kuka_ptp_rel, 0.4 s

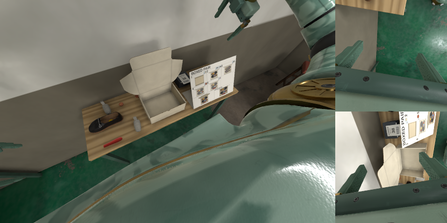R joints 53 80 -28 90 116 -108 -51, 451 -547 1326, 42 2 -91, -91 0 -42, 110. L joints 28 78 -40 111 95 -84 135, 394 424 1118, 22 -4 -97, -96 15 -23, 110. Torso joints 546. Base. Head -30 60. Camera 76 -34 1567, 43 -25 -87, -50 -86 0

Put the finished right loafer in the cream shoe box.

R: PTP_REL {A1 0.23, A2 -0.64, A3 -0.01, A4 -0.88, A5 -0.29, A6 -0.32, A7 -0.37}
L: PTP_REL {A1 0.46, A2 -0.67, A3 -0.07, A4 -0.24, A5 0.00, A6 -0.88, A7 0.40}
SET_base({forward 8.2, left -8.5, turn_left -0.17})
